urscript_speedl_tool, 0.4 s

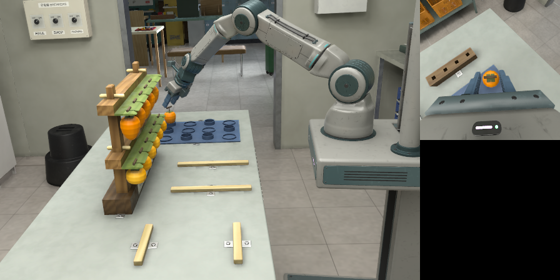R -196 480 1696, -51 79 35, 57 0 82, 42. Base. Camera 581, -2 36 93, 100 5 0

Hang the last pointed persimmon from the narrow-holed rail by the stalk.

speedl(in_tool([-0.006, -0.002, 0.016, 0.02, 0.00, 0.00]), a=5)
rq_move(158)
set_base([0.000, 0.000, 0.000])
